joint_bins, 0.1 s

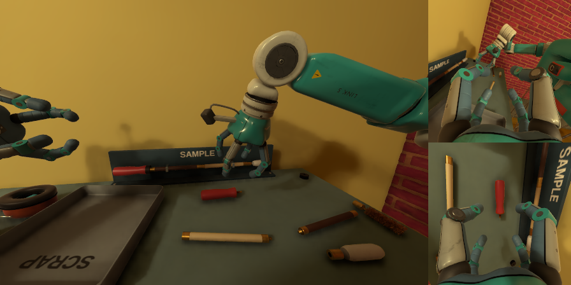R joints 61 39 -48 114 -123 95 -62, 473 -113 965, 36 15 -92, 69 -70 16, 74, tips 0 -44 123, 44 0 123, 0 44 123, -44 0 123. L joints 19 41 -5 106 -50 69 -90, 410 184 1062, 0 -100 4, -42 4 90, 49, tips 0 33 123, 30 0 123, 0 -30 123, -30 0 123. Torso joints 449. Base. Camera 169 -14 1092, 96 -14 -24, -15 -99 0

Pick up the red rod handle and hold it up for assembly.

129 123 123 120 124 125 126 150 128 128 128 128 128 128 128 128 128 128 128 128 128 128 128 128 128 128 128 109 128 128 128 128 128 128 128 128 128 128 128 128 128 128 128 128
